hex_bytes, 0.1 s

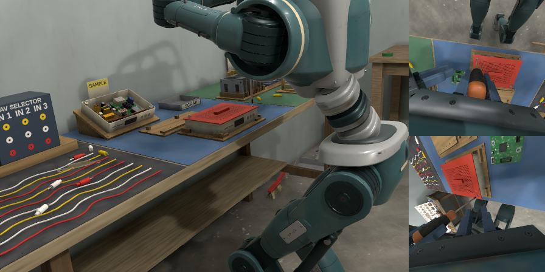R 169 229 1359, -28 73 -62, 46 67 58, 21. L 134 165 1276, 2 100 -1, -69 1 -72, 29. Base. Camera 376, -3 31 95, 100 8 0

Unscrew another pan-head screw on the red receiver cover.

800800800800800800CE87FD801834800801906FFF800800800
